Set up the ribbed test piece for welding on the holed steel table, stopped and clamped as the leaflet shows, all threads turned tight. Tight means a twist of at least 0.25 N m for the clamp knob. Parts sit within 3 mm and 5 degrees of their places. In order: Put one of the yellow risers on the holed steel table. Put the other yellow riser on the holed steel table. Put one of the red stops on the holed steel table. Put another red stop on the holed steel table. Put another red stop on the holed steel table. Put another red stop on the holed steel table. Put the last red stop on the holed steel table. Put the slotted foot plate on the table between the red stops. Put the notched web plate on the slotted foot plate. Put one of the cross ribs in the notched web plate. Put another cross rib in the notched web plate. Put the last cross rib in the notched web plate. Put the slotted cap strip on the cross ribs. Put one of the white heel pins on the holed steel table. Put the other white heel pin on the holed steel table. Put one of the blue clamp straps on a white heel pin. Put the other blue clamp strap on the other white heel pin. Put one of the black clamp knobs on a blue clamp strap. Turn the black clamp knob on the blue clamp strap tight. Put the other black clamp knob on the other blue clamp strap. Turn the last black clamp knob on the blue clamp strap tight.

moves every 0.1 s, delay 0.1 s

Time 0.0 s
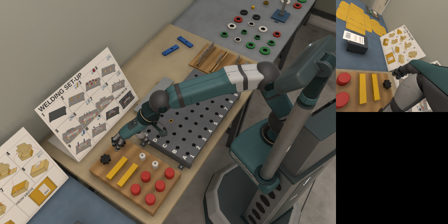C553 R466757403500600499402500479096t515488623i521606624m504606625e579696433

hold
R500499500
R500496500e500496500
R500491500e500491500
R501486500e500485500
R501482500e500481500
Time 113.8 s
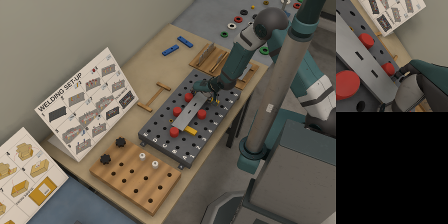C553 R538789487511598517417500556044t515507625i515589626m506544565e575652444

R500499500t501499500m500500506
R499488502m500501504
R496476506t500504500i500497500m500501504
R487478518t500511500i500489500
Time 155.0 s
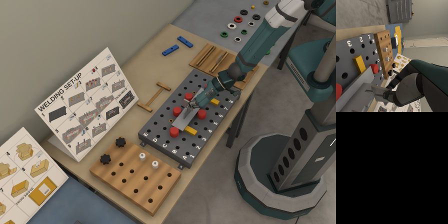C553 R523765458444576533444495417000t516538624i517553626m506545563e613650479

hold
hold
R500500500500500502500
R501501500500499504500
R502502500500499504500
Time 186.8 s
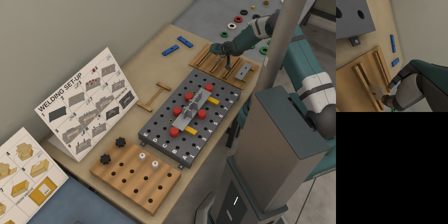C553 R565789556531583546417500555009t515530624i515564625m506544574e593673468

R500514499
R500512499
R500507500
R500503500
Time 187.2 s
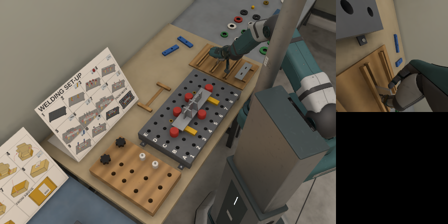C553 R565794556531583546417500555009t515530624i515564625m506544574e593677469

hold
Rt500504500i500495500
hold
Ri500495500
Rt500504500i501494500
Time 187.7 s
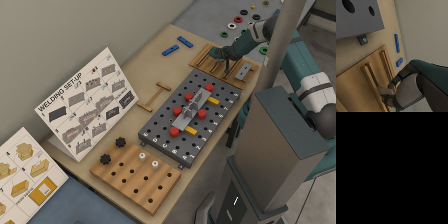C553 R565794556531583546417500555005t515532624i515561626m506544574e593677469

Ri501495500
Rt500503500i501494500
Rt500504500i501494499
Ri500499499
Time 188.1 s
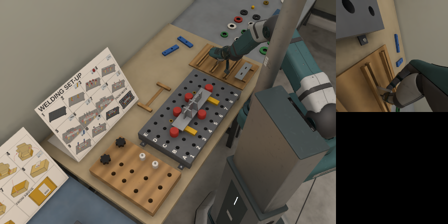C553 R565794556531583546417500555000t515536624i516556626m506544574e593677469

Rt500501500i500496499
Rt501506498i501492498m500500499
Rt501510496i502487495m500500497
Rt501512496i502486495
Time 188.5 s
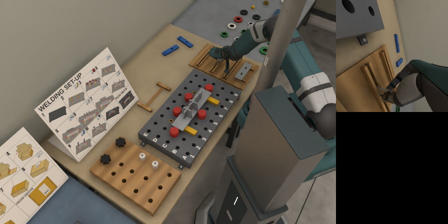C553 R565794556531583546417500555000t515536624i516554626m506544574e593677469

Rt501513496i502486495m501500497
R500495499m501500497
R500489499m500500497
R500481500m500500497
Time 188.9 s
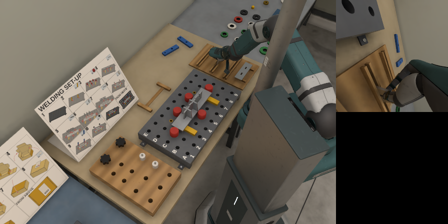C553 R565793556531583546417500555000t515537624i516553626m507544570e593675469

R501474499
R501467496m500500497
R501463490501499500500
R501467476502498499500
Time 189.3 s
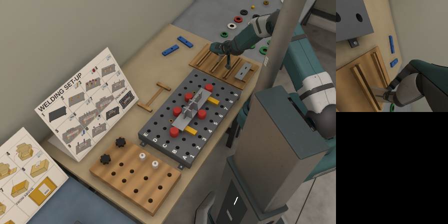C553 R565784555531583546417500555000t515537624i516553626m506544567e594668466

R501474463502497499500m500500497
R502482457502496499500
R502488459502497500500
R502493468502497500500
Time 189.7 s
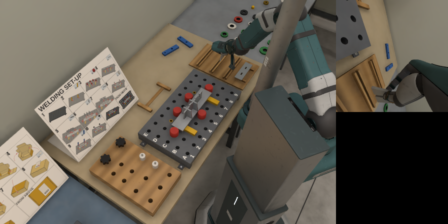C553 R565772540529581551414499551000t515537624i516553626m506544563e594652457

R501496477
R501498488
R501499496500500500500
hold
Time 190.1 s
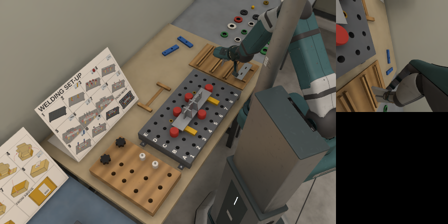C553 R565771532527580553413498549000t515537624i516553626m506544563e594649454

hold
hold
B504500504
B510500511
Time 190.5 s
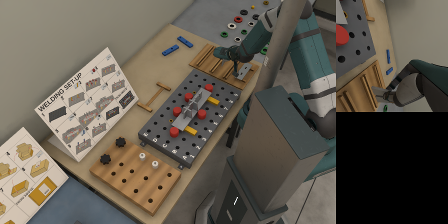C553 R565770532527580553413498549000t515537624i516553626m506544563e594649454

B518500520
R501500500 B526501528
B533501536
R500500500 B540501542
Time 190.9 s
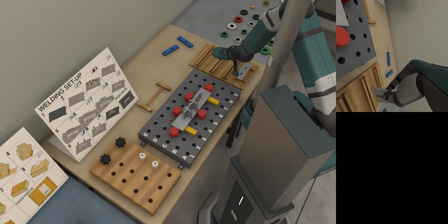C553 R563771532524580555410498543000t515537624i516553626m506544563e598649457

R500499500 B546502549
B553503558
B558503564
R500500500 B562504568
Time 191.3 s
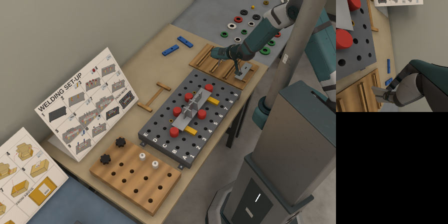C553 R559770532515580557404498529000t515537624i516553626m506544563e606649464

R500500500500499500500 B566504574
R499500499 B570505577
B573505580
B574506583
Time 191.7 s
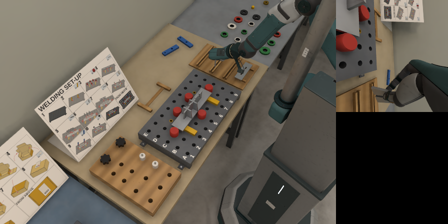C553 R555770531504580559401498510000t515537624i516553626m506544563e613649471

B575506584
B576506584
B575506583
B574506583
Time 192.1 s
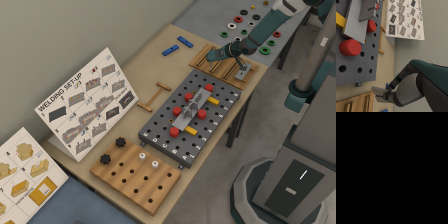C553 R549770528488580558402498483000t515537624i516553626m506544563e621649488

B572506579
B569505575
R500500500500500500500 B565505572
B561505567
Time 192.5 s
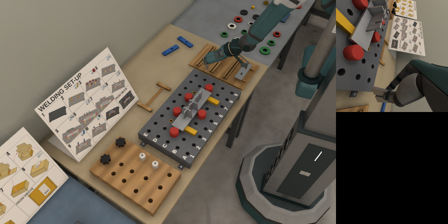C553 R545770525476580555407498463000t515537624i516553626m506544563e624649499

B557504562
B551503554
R500499501t502513495i502488495m500501500 B544503547
B537502541
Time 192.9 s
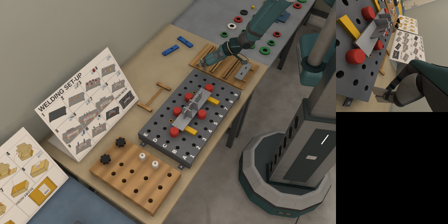C553 R542771522466580549417498445000t515537624i516553626m506544563e624649513

B530502532
R500500500 B523501523
B516501514
R501500501 B509501506
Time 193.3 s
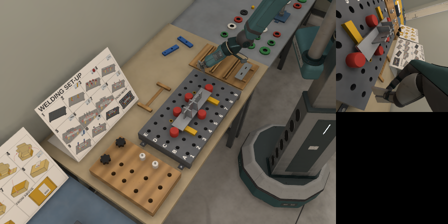C553 R541771520461580545422498437000t515538624i516553626m506545563e623649518

B503501508
B499501521
R500499499 B499501541
R500499498 B500501558
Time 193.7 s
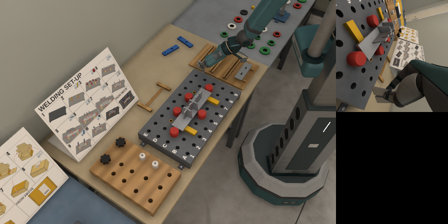C553 R540771519460580544423498436000t515538624i516553626m506545563e623649518

B500501566
B499501566
B499501559
B500501546
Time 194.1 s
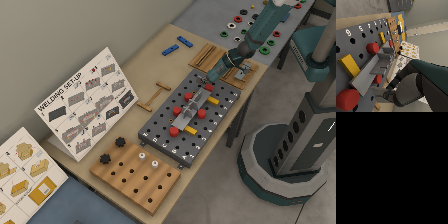C553 R540770492453580537436498424000t515538624i516553626m506545563e622649506

B500501528
hold
R499500501
R499500499
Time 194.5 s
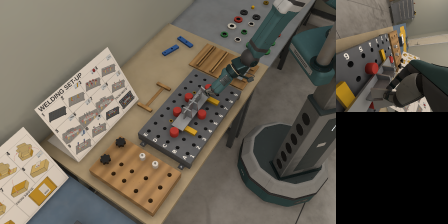C553 R542770479450580533443498418000t515538623i516554626m506545563e622649500

hold
hold
R500494500500500500500 B500500500
R500487500t502511497i502486495
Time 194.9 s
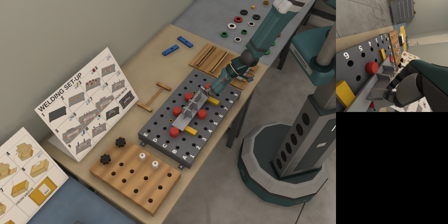C553 R542770479450580533443498418000t515538623i516554626m506545563e623649500

R500478499
R499474499
R492478497499500503500
R486488497498501505500
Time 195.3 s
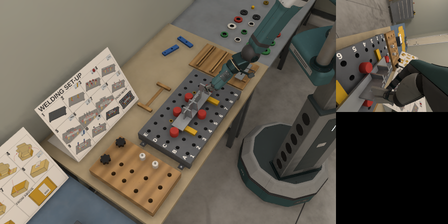C553 R542763479450580533443498418000t515538624i516553626m506545563e626644501

R487504497
R494516499
R499515500
R500507500500500501500
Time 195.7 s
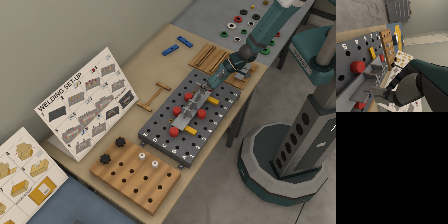C553 R537764478447579532442494419000t515537624i516553626m506545563e624647501

hold
R501500500
hold
hold
hold
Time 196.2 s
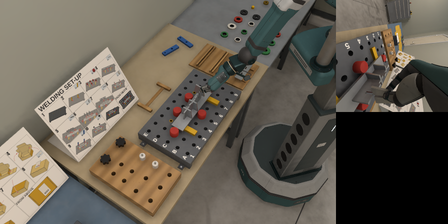C553 R537765478447578532442494419000t515537624i516553626m506545563e623648500

hold
R501500500501499502500
R502501499501498504500
R502501499501498505500
R501501499502498505500
R501503500501498504500
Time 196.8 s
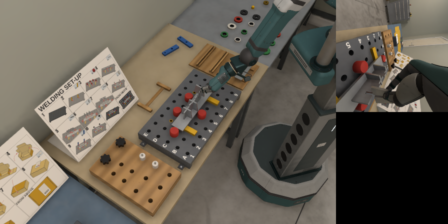C553 R537765478442575531445492417000t515537624i516553626m506545563e623649500

R501505500
R501505500
R500505500
R500506501
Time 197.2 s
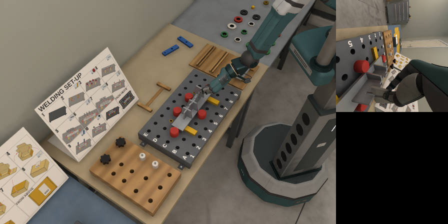C553 R538767478439573531446491416000t515537624i516553626m506545563e621650499

R500506501
R500506500
R501505500
R501505500
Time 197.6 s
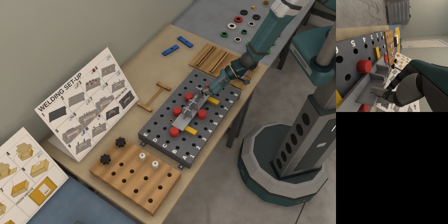C553 R537769478440573531446491416000t515537624i516553626m506545563e620652499

R500506500
R500506500
R500505500
R500505500
